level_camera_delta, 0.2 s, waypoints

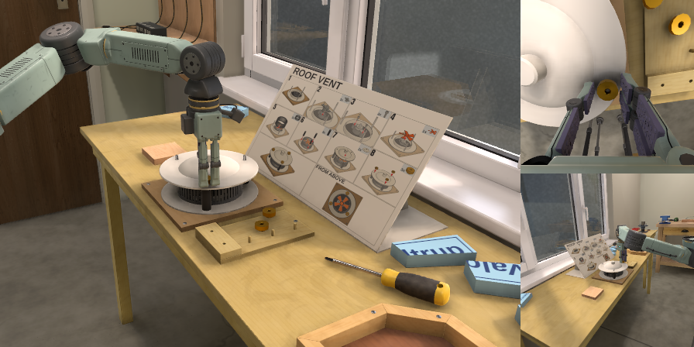R -112 467 1057, 0 100 0, 35 0 -94, 36. Base. Camera 568, 0 40 92, 100 -1 0

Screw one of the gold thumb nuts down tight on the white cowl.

R500499499500448500500 B500500500
